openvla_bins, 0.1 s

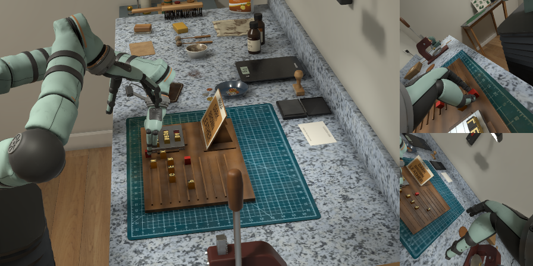R -141 -58 1399, 7 87 49, 96 -19 20, 81, tips 13 -10 103, 18 89 104, 3 90 105. L -135 44 1791, -12 89 45, -10 -46 88, 1, tips 13 -29 104, 13 -49 106, 6 -37 53. Base. Camera 952, -6 -87 -49

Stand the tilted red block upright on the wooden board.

128 128 128 128 128 128 255 128 128 128 128 128 128 128 128 128 128 130 129 130 126 124 1 128 128 128 128 128 128 128 128 128 128 128 128
